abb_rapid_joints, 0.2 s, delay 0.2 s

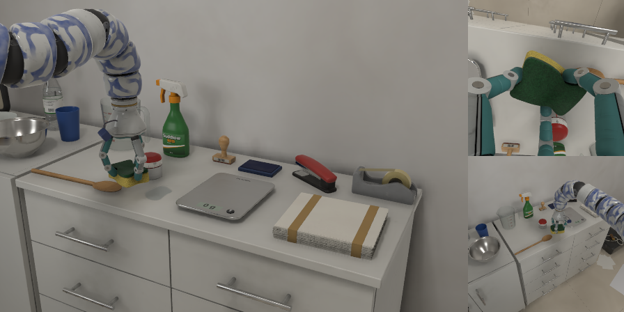R joints -24 6 30 19 57 -33 -57, 694 -291 76, 0 0 -100, 37 93 0, 56, tips 0 -40 147, 30 17 147, -29 17 147. Torso joints 807. Camera -200 -1041 541, 83 43 -35, 47 -88 1
MoveAbsJ [-24.0,5.5,30.0,18.8,57.0,-32.9,-57.3], vmax, fine, tool0;
g_MoveTo 55.8;
Set_thumb [0.0,-39.9,147.0];
Set_index [29.5,16.5,147.4];
Set_middle [-29.4,16.9,147.1];
Set_torso [807.2];

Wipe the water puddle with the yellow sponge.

MoveAbsJ [-23.7,4.9,29.3,16.7,55.4,-30.6,-61.1], vmax, fine, tool0;
g_MoveTo 38.6;
Set_thumb [0.0,-33.0,145.0];
Set_index [20.6,11.5,144.4];
Set_middle [-21.6,12.4,144.7];
